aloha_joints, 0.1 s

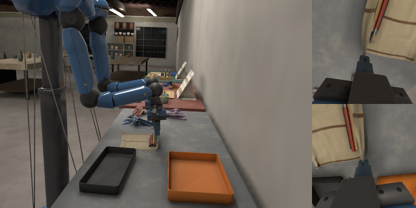R joints -14 5 98 0 -99 -84, 474 -121 891, 7 1 -100, 99 14 7, 2. L joints -19 2 102 -2 -101 -64, 443 101 891, 7 1 -100, -99 -13 -7, 2. Torso joints 768. Base. Camera 523 -1439 1342, -4 97 -22, 100 5 4
[-0.326, 0.032, 1.789, -0.034, -1.755, -1.117, 0.02, -0.239, 0.094, 1.714, -0.008, -1.736, -1.472, 0.03, 0.768, 0.000, 0.000, 0.000]

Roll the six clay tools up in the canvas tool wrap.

[-0.339, 0.011, 1.823, -0.039, -1.764, -1.106, 0.06, -0.239, 0.069, 1.756, -0.006, -1.742, -1.471, 0.06, 0.768, 0.000, 0.000, 0.000]
